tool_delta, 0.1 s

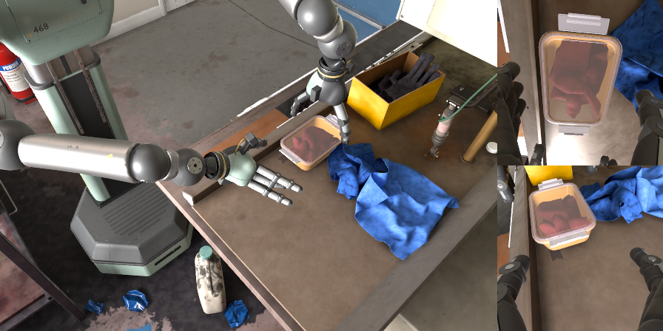R 58 716 574, 79 45 41, 45 3 -89, 113, tips 0 -67 145, 23 103 129, 0 64 147, -23 103 129. L 179 691 684, 1 100 0, 67 -1 -74, 126, tips 0 74 145, 23 -72 147, 0 -72 147, -23 -72 146. Camera 789, 0 78 62, 100 0 0

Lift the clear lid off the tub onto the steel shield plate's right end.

R495495517501495501500t500500500i500500500m500499500r500500500 L503500509500500500494t500494502i500503501m500503501r500504501
